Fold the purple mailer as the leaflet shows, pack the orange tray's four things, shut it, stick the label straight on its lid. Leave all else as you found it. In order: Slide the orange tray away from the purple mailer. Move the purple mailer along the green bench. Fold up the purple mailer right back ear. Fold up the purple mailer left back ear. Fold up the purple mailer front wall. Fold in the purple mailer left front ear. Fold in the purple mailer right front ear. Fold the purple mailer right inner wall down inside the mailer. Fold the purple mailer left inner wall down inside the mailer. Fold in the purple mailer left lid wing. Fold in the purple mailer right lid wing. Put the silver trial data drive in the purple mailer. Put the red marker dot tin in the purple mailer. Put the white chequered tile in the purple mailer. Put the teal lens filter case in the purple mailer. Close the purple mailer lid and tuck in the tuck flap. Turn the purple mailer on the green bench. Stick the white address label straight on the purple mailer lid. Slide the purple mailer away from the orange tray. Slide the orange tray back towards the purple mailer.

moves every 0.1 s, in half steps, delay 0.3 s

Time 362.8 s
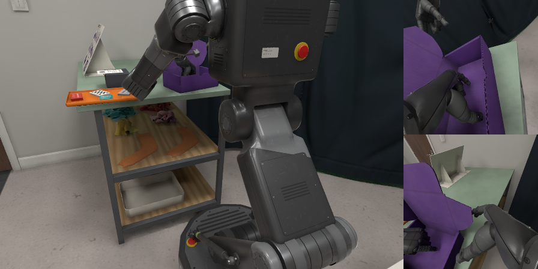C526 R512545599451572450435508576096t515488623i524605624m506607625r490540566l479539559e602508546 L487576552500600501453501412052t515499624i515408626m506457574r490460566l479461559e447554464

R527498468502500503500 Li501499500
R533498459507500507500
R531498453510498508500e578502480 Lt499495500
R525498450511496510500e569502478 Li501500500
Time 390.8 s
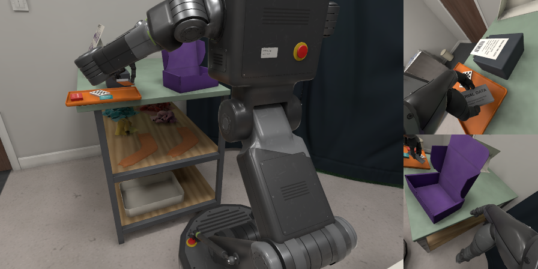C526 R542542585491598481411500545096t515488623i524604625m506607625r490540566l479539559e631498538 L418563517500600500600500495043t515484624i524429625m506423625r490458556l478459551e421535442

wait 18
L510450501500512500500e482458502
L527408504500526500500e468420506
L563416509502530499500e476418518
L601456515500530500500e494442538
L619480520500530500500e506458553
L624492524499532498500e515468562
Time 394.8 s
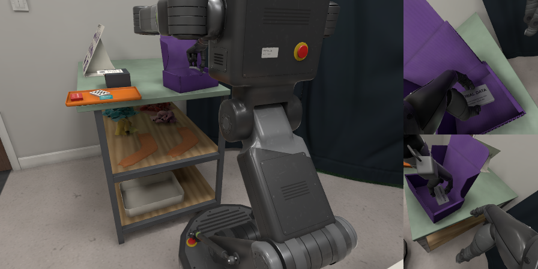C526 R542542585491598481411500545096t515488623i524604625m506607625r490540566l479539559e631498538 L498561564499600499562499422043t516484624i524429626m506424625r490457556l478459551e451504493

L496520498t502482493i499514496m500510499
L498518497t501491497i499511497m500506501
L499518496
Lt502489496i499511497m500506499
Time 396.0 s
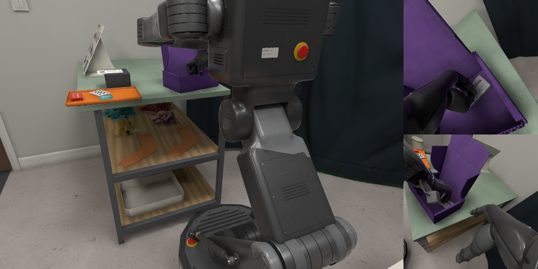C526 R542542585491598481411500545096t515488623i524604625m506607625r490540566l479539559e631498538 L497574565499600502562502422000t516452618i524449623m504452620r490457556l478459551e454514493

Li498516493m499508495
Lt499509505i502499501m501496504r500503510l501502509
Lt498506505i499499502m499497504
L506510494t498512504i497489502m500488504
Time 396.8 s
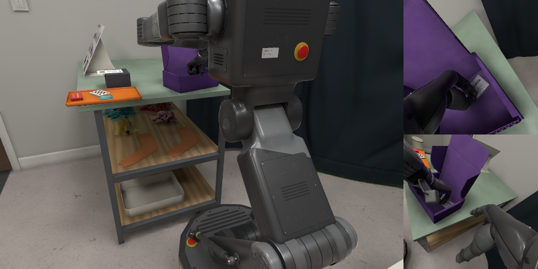C526 R543542585491598481411500545096t515488623i524604625m506607625r490540566l479539559e631498538 L498573565500600501562500421000t515461624i523447626m507446625r490460566l479461560e453513493

L482414428i501494500
L457444409
L440470398t500502500
L431484395e417490428
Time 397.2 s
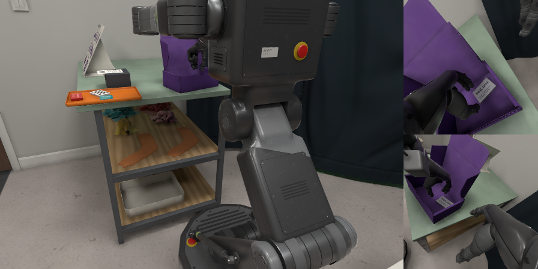C526 R542542585491598481411500545096t515488623i524604625m506607625r490540566l479539559e631498538 L498554559500600500562500421045t515482625i523422625m506423626r490460566l479461560e450504493

L426490398498502501500
L417492406498504501500
L400496424497506499500
L389502441497506499500e428498375
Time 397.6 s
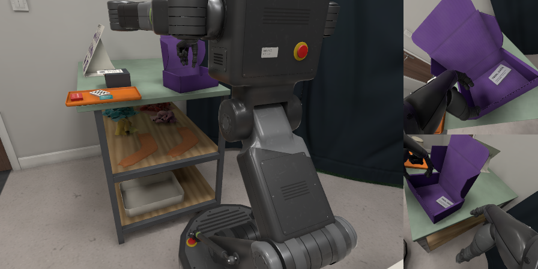C526 R542542585491598481411500545096t515488623i524604625m506607625r490540566l479539559e631498538 L486548538500600501562500421050t515485625i524420626m506420626r490460566l479461560e434500480

L381504454e440496372
L380504459500504500500e453500370
L382506463500506500500e467502373
L384506462500506500500e479502377
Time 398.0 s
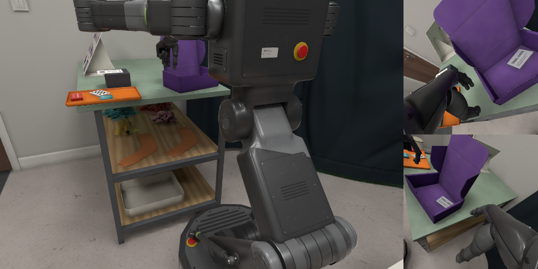C526 R542542585491598481411500545096t515488623i524604625m506607625r490540566l479539559e631498538 L461548522500600500558500419050t515485625i524420626m506420626r490460566l479461560e415499450

L382504463500504500500e490500390
L381506461500504500500e497498397
L382504463501506502500
L385502463501506502500t500504500i500496500m500496500
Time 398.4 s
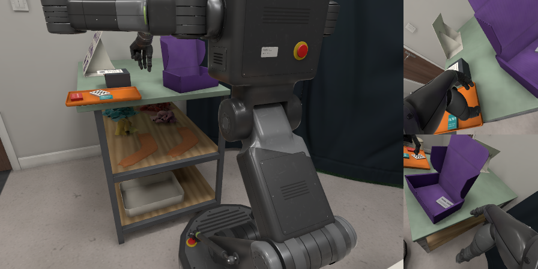C526 R542541585491598482411500545096t515488623i524604625m506607625r490540566l479539559e631498538 L439550516500600500555499417050t515485625i524420626m506420626r490460566l479461560e410500430

L384504462500504500500t500510500i500491500m500491500
L384504462500504500500t500515500i500486500m500486500
L384504462501504502500t500514500i500487500m500487500
L382504463501506502500
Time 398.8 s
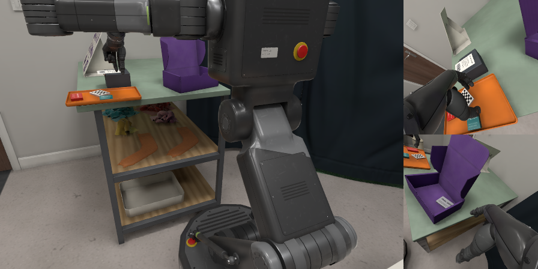C526 R542542585491598481411500545096t515488623i524604625m506607625r490540566l479539559e631498538 L414551508500600500552500414054t515487625i524418626m506418626r490460566l479461560e411499411

L382504463
L393516465501504502500
L416546471
L442558481498502501500
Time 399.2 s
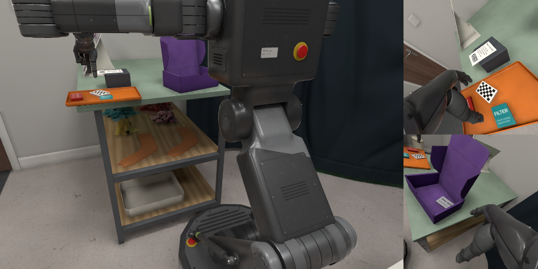C526 R542542585491598482411500545096t515488623i524604625m506607625r490540566l479539559e631498538 L388553500501600500549500413084t515503625i524404626m506404626r490460566l479461560e413500402

L475536490
hold
L503496501501500502500
hold
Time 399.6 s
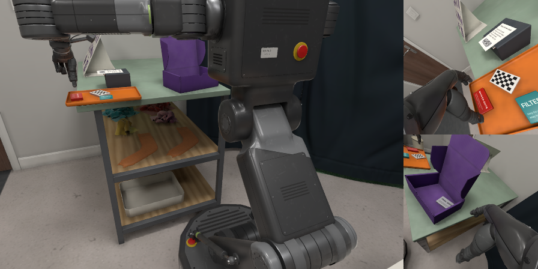C526 R542542585491598482411500545096t515488623i524604625m506607625r490540566l479539559e631498538 L372562495501600499547499412085t515503625i524404626m506404626r490460566l479461560e412501402

hold
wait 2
L506496501
hold
hold
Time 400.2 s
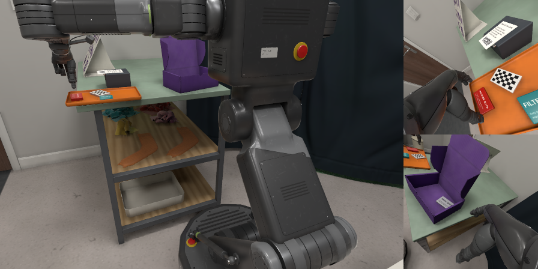C526 R542542585491598481411500545096t515488623i524604625m506607625r490540566l479539559e631498538 L371562495500600500547500412085t515503625i524404626m506404626r490460566l479461560e412501402

hold
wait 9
L503532498
L503562498
L503560498
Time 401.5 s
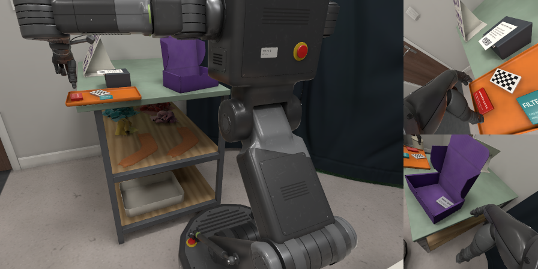C526 R542542585491598481411500545096t515488623i524604625m506607625r490540566l479539559e631498538 L372562495500600500547500412085t515503625i524404626m506404626r490460566l479461560e412501403

L502536499
L502526499
L503522498
L503512498
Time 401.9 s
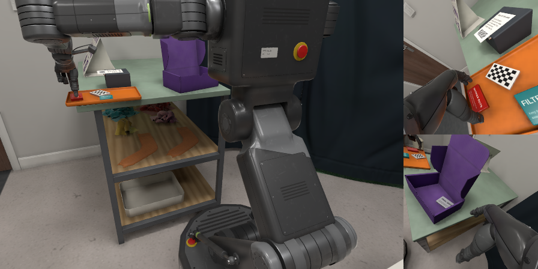C526 R542542585491598481411500545096t515488623i524604625m506607625r490540566l479539559e631498538 L372573495500600499547499412085t515503625i524404626m506404626r490460566l479461560e412503404

Lm500499500
hold
hold
Lt500498500i500502500m500503500
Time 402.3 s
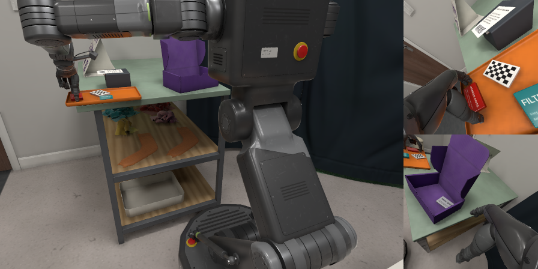C526 R542542585491598482411500545096t515488623i524604625m506607625r490540566l479539559e631498538 L372576495500600500547500412085t515503625i524404626m506404625r490460566l479461560e412503405

Lt500496500i500504500m500505500
hold
Lt500496500i500504500m500506501
Lt500495500i500504500
Lt500495500i500504500m500506501
Lt500495500i500504500m500505500
Lt500495500i500504500m500505500
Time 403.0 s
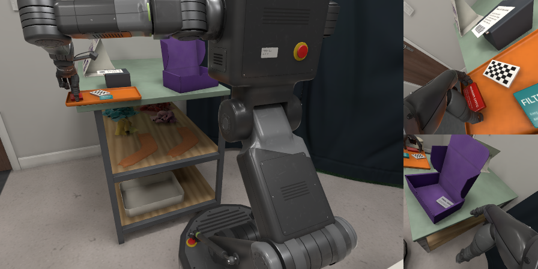C526 R542542585491598481411500545096t515488623i524604625m506607625r490540566l479539559e631498538 L372576495500600501547501412078t515500624i524408626m506406625r490460566l479461560e412503405

Lt500495500i500504500m500505500
Lt500495500i500504500m500505500
Lt500500501i500499500m500505500
Lt500501500m500505500
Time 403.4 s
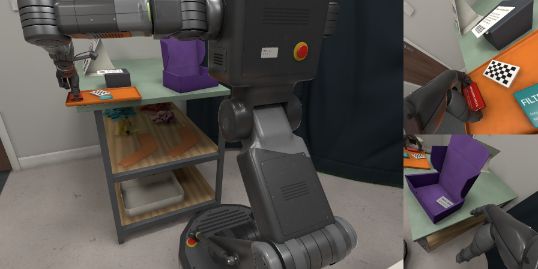C526 R542542585491598482411500545096t515488623i524604625m506607625r490540566l479539559e631498538 L372576495500600500547501412070t515496624i524413626m506409625r490460566l479461560e412503405

Lm500505500
Lt500491500i499504500m500504500r500500499
Lt501476499i499511500m500510499r500500497l500500498
Lt502463495i499518499m500515498
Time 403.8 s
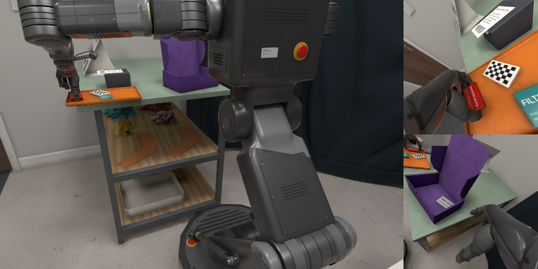C526 R542542585491598481411500545096t515488623i524604625m506607625r490540566l479539559e631498538 L372576495500600500547500412069t515497624i524412626m506413625r490460566l479461560e412503405

L501500497t503462494i499518499m500517497r500500497l501500497
L502500499t503462493i499519498m500518497r500500497
L502498499m499519496l501499497
Lr500500497
Ll500500498
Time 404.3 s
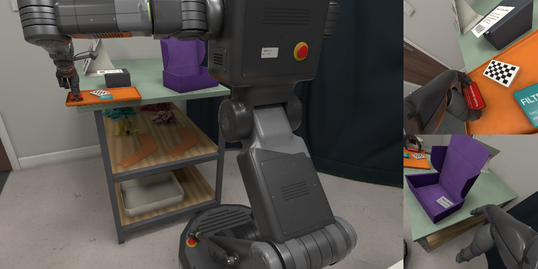C526 R542542585491598482411500545096t515488623i524604625m506607625r490540566l479539559e631498538 L372576495500600500547500412064t515493625i524414626m506414625r490460563l479461557e412503405

Lt502463493r500499497l500500498
hold
Lr500499498l500499498
hold
Lr500499498l500499498
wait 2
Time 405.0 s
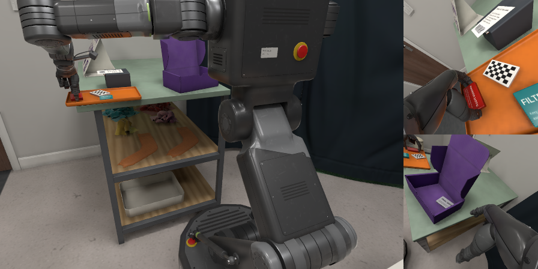C526 R542542585491598482411500545096t515488623i524604625m506607625r490540566l479539559e631498538 L372576495500600500547500412064t515493625i524414626m506414625r490459558l479459552e412503405

Lr499498499
hold
L501500497
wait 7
L502486499
L502468499
L502436499
L502416499
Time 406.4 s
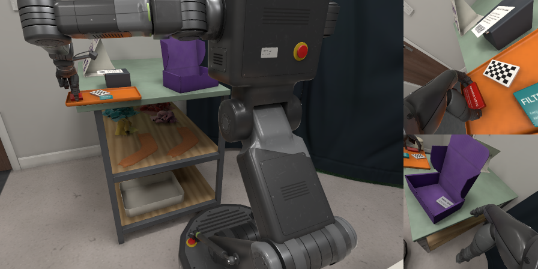C526 R542542585491598481411500545096t515488623i524604625m506607625r490540566l479539559e631498538 L372576495500600500547500412064t515493625i524414626m506414625r490457556l478459551e412503405

L504438499
L504474499
L502496499
L500498500
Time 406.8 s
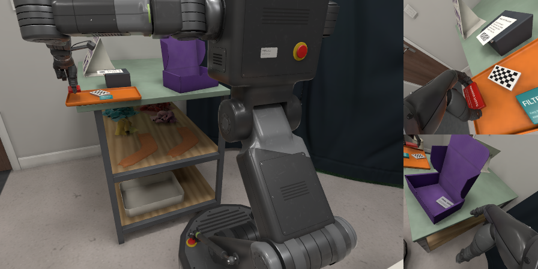C526 R542542585491598481411500545096t515488623i524604625m506607625r490540566l479539559e631498538 L372563495500600500547500412064t515493625i524414626m506414625r490457556l478459551e412501402

hold
hold
hold
hold
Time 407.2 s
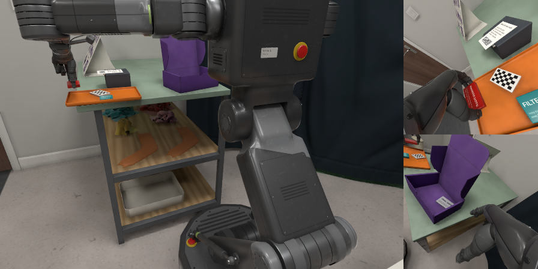C526 R542542585491598481411500545096t515488623i524604625m506607625r490540566l479539559e631498538 L372562495500600500547500412064t515493625i524414626m506414625r490457556l478459551e412501402

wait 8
L504488499
L517450503500498500500
L535414510500496500500t501463493m500519497
L571426520501494502500
L606462531500494500500
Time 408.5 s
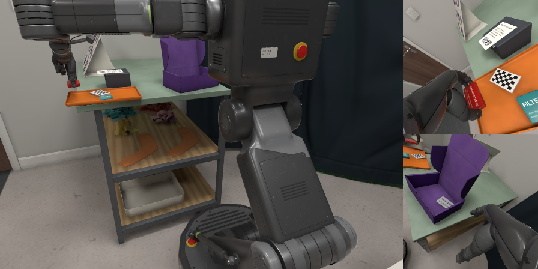C526 R542542585491598481411500545096t515488623i524604625m506607625r490540566l479539559e631498538 L372561495500600499547499412064t515493625i524414626m506414625r490457556l478459551e412501402

L624488536500496500500e495496515
L623494539500496500500e491496527
L622496537500494500500e491496537
L624498536499494498500e490498550
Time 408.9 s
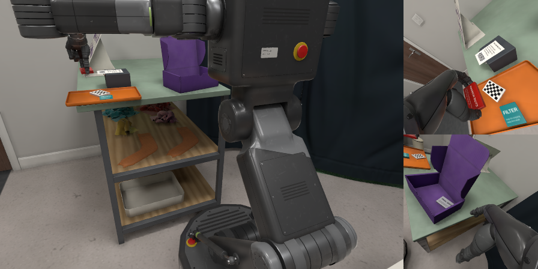C526 R542542585491598481411500545096t515488623i524604625m506607625r490540566l479539559e631498538 L389549500500600500551500414064t514493625i524414626m506414625r490457556l478459551e413500401

L625496537499496498500
L625496537499496498500
L625496537500494500500
L624496536500494500500
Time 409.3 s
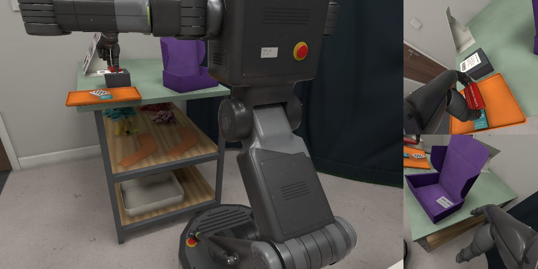C526 R542542585491598481411500545096t515488623i524604625m506607625r490540566l479539559e631498538 L415548508500600500554500416064t514493625i524414626m506414625r490457556l478459551e411499408

L626498535500494500500e508496614
L624498536
L622496537500496500500t504463493
L623496539499494498500
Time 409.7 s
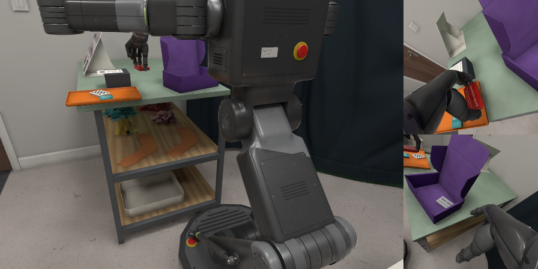C526 R542542585491598481411500545096t515488623i524604625m506607625r490540566l479539559e631498538 L441548516500600500557500418064t514493625i524414626m506414625r490457556l478459551e410500427

L618498545499494498500e560498631
L605500558500496500500e566496619
L577504584e570500603
L544514603e562508579
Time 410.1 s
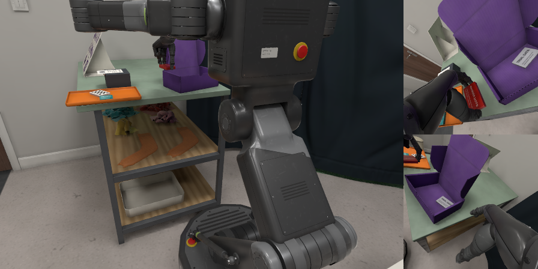C526 R542542585491598481411500545096t515488623i524604625m506607625r490540566l479539559e631498538 L467548525500600500561500420064t515493625i524414626m506414625r490457556l478459551e417500454

L518542601e552524557
L504576579502500499500e539540537
L498604544e524554518
L496612512e512560504
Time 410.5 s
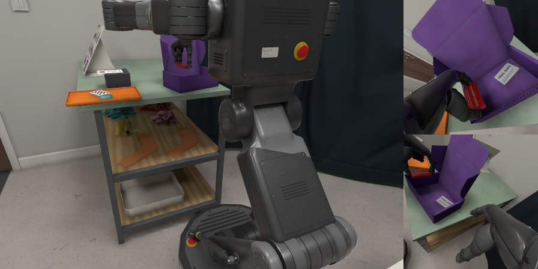C526 R542542585491598481411500545096t515488623i524604625m506607625r490540566l479539559e631498538 L482550544499600499562500421064t515493625i524414626m506414625r490457556l478459551e431500477

L496580498e505544497
L497540495
L498516497
L498514497
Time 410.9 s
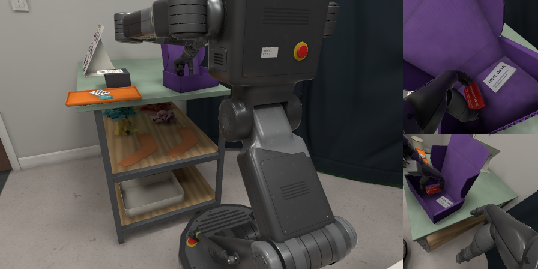C526 R542542585491598481411500545096t515488623i524604625m506607625r490540566l479539559e631498538 L482572552500600499562499421064t515493625i524414626m506414625r490457556l478459551e437510482

L497508499
hold
hold
hold
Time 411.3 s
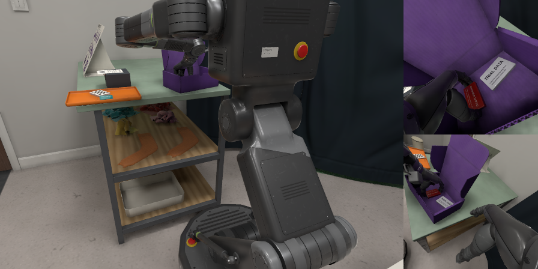C526 R542542585491598481411500545096t515488623i524604625m506607625r490540566l479539559e631498538 L482576552500600500562500421064t515493625i524414626m506414625r490457556l478459551e438513482

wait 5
Lt502468495i499516499m500516497
Lt500486499i500507500m500507499
Lt500501500i500499500m500499500
hold
Lt500501500i500498500m500498500
Lt500501500i500497500m500497500
Lt500503500i500495500m500495500
Lt500505500i500491500m500492500r500501502l501502503
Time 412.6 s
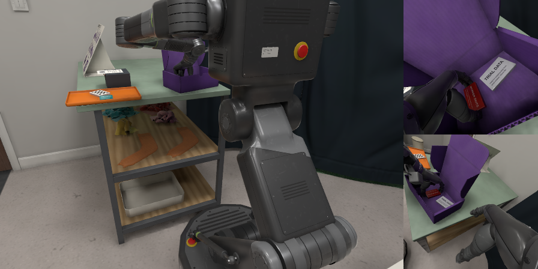C526 R542542585491598481411500545096t515488623i524604625m506607625r490540566l479539559e631498538 L482576552500600500562500421069t515496624i524413626m506413625r490457556l478459551e438514482

Lt500504500i500491500m500492501r500502506l501502505
Lt500502500i500495500m500492501r500502504l500501504
L498498497i500501500r500501506l500500502
L498474497t500499500i500503500r500501505l500500502
L499440498
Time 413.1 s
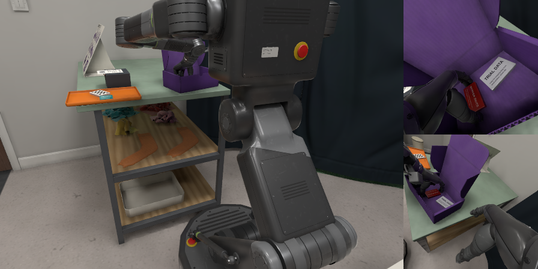C526 R542542585491598481411500545096t515488623i524604625m506607625r490540566l479539559e631498538 L482576552500600500562500421080t515501624i524404626m506408625r490458558l479460553e438514482

L507406488m500502500e491452501
L513388472m500503500r500500501l501500502e490440499
L508400442m500504500e477448484
L495426412e461464463
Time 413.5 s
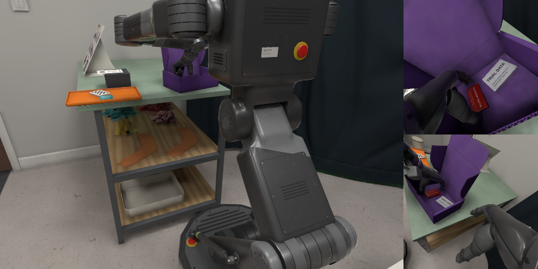C526 R542542585491598481411500545096t515488623i524604625m506607625r490540566l479539559e631498538 L482571552500600500562500421082t515501624i524406626m506402626r490460565l478461557e437511481

L466456398499512498500l500500501e439478430
L436476403499528498500l500500501
L410494425497540499500
L392502452498546501500
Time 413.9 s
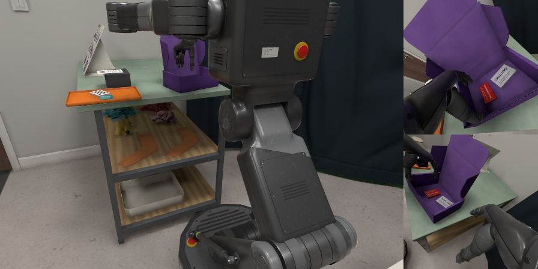C526 R543542585491598481411500545096t515488623i524604625m506607625r490540566l479539559e631498538 L483551541500600500562500421080t515500624i524406626m506406626r490460566l479461558e432501478

L381506468500548500500
L377506473500548500500
L380506474500546500500e481494376
L379506472500548500500t500499500i500501500m500501500
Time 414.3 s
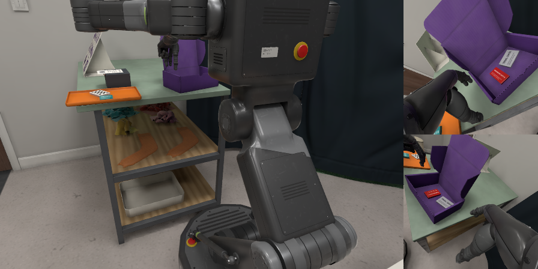C526 R542542585491598481411500545096t515488623i524604625m506607625r490540566l479539559e631498538 L466549526500600499539500408079t515500624i524406626m506406626r490460566l478461559e415500451

L383504474502548499500t500496500i500504500m500504500
L381506475500546500500t500496500
L381506475501546502500t500496500i500504500m500504500
L381504475501548502500t500494500
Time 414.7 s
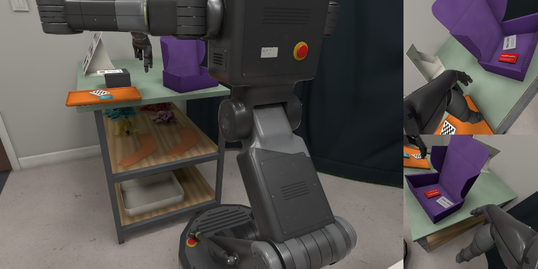C526 R542542585491598481411500545096t515488623i524604625m506607625r490540566l479539559e631498538 L440550520500600499505499400079t515500624i524406626m506406626r490460566l478461559e410499424

L383506474500548500500t500501500i500499500m500500499
L385506475500550500500t500501500i499500500m500500499
L400528479501542502500t500502500i500501500
L425558485501532502500i500501500e502516547
